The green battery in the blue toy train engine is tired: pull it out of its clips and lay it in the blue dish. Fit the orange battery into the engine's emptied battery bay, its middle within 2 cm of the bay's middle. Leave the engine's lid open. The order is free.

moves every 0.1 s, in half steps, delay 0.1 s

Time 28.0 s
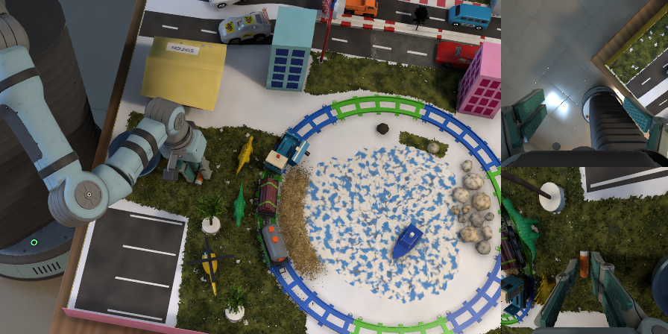C567 R492908419527596493407528525022e442838376 L450867594500600500558500418120e404828561

hold
hold
hold
R500502500
R500504500
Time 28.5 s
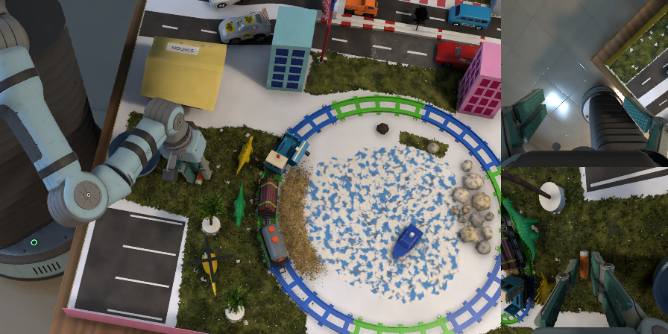C567 R492908419527596492407528525022e442839376 L450867594500600500558500418120e404828561

R500500500
hold
hold
hold
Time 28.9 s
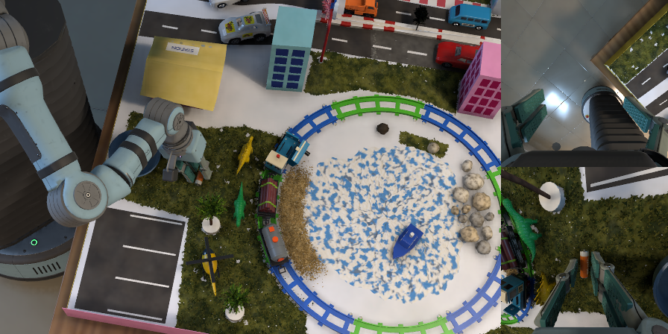C567 R492908419527596492407528525022e442839376 L450867594500600500558500418120e404828561

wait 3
R500502500
hold
hold
R500502500500500500487
hold
hold
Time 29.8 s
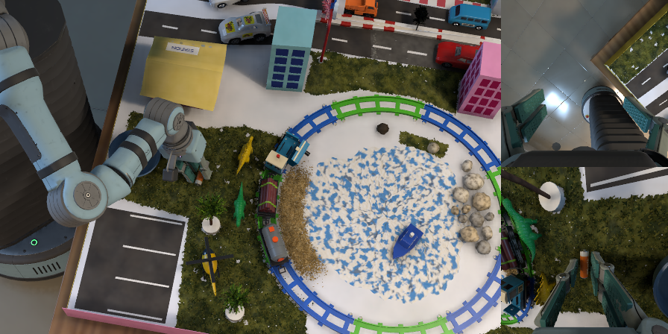C567 R492908419527596492407528525019e442839376 L450867594500600500558500418120e404828561

hold
hold
R500500500500500500495
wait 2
R504484503501514488500
R508466507502530477500
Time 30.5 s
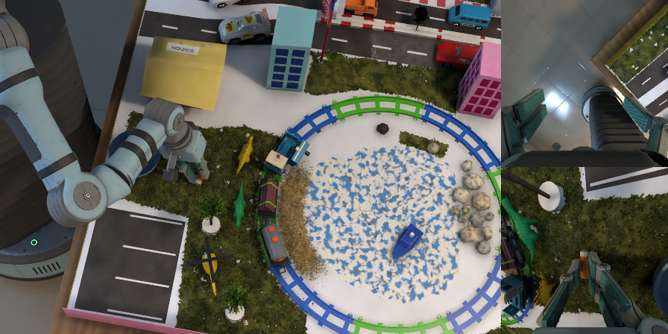C567 R492908419528596492408529527013e442839376 L450867594500600500558500418120e404828561

R512450510505542466500
R515442512508550458500
R518444513515556454500
R522450511524562454500
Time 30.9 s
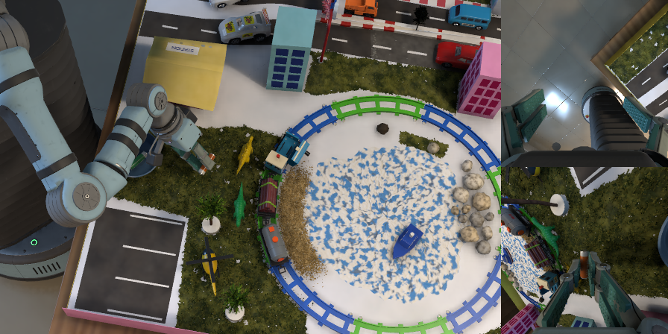C567 R495897421548586484432548555013e441841376 L450867594500600500558500418120e404828561

R525462510533566459500
R527474509539564462500
R530484510544564464500
R530490510551564467500
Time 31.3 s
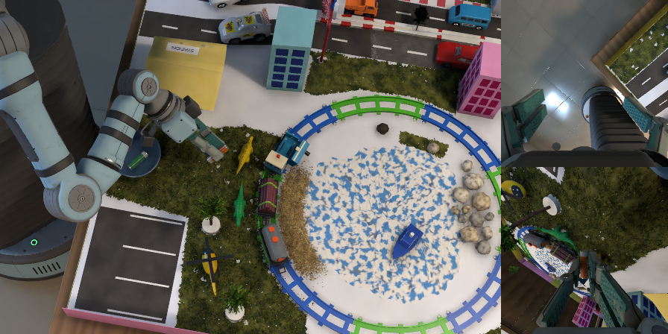C567 R500890423562575478481542589013e437853382 L450867594500600500558500418120e404828561

R529496508555562472500
R530500507558562473500
R532502510560562476500
R535500511559560479500
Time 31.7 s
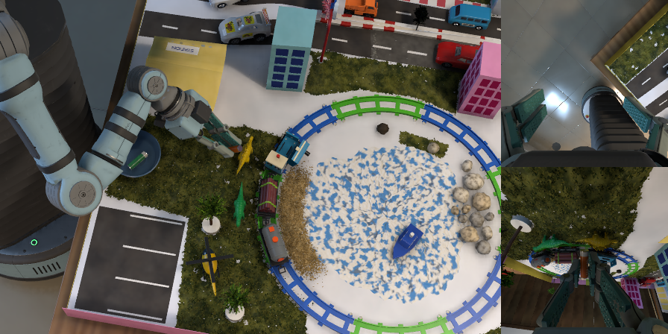C567 R507889425567571477532501595013e436859388 L450867594500600500558500418120e404828561

R538498512561560482500
R541496515562560486500
R545494517561562491500
R550492519561562496500
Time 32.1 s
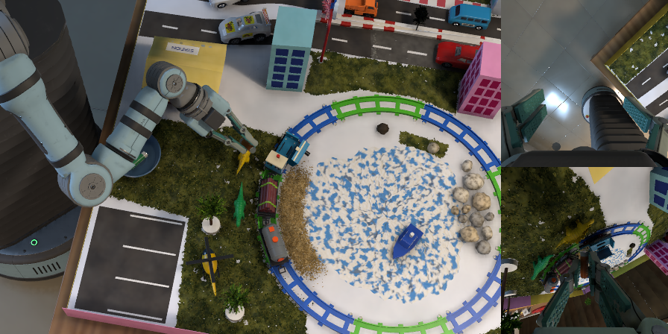C567 R516889428565573479567459562013e441861394 L450867594500600500558500418120e404828561

R551492521557562502500
R551494521554562508500
R546500519548562516500
R539504514541560519500
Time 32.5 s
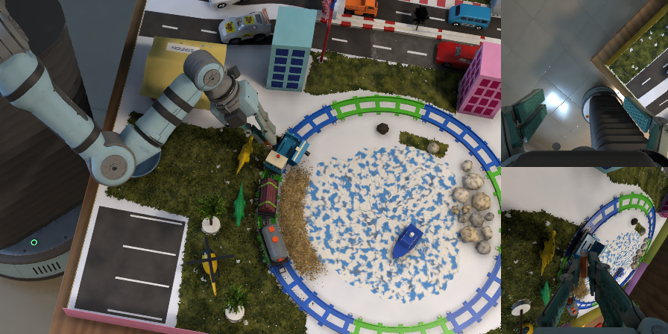C567 R527888432552584483586449506013e451860405 L450867594500600500558500418120e404828561

R531508513533556521500
R523508511526546520500
R518508509519536515500
R513504507512526510500
